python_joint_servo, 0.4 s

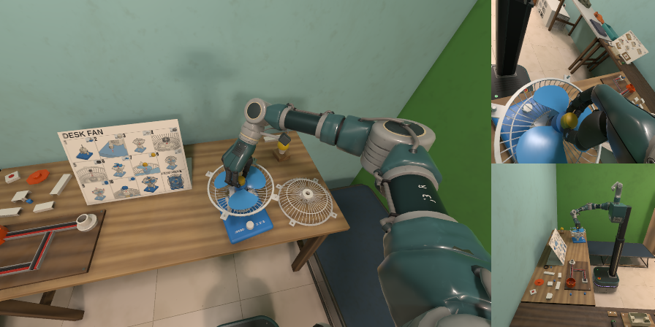R joints 80 36 -92 79 121 -79 -90, 513 -72 205, 0 0 -100, -61 79 0, 23, tips 13 28 124, 24 65 125, 6 65 125, -9 40 61, -21 40 55. Torso joints 807. Base. Camera 132 -18 725, 64 -12 -75, -19 -98 0
arm.servo_j([1.394, 0.626, -1.604, 1.380, 2.106, -1.374, -1.578])
arm.gripper.move(0.023)
arm.move_thumb(0.013, 0.028, 0.124)
arm.move_index(0.024, 0.065, 0.125)
arm.move_middle(0.006, 0.065, 0.125)
arm.move_ring(-0.009, 0.040, 0.061)
arm.move_little(-0.021, 0.040, 0.055)
torso.move(0.807)
base.move(0.000, 0.000, 0.000)

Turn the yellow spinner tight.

arm.servo_j([1.461, 0.862, -1.743, 1.751, 1.837, -0.771, -0.647])
arm.gripper.move(0.008)
arm.move_thumb(0.017, 0.036, 0.122)
arm.move_index(0.023, 0.059, 0.124)
arm.move_middle(0.006, 0.061, 0.124)
arm.move_ring(-0.010, 0.041, 0.057)
arm.move_little(-0.021, 0.041, 0.052)
torso.move(0.808)
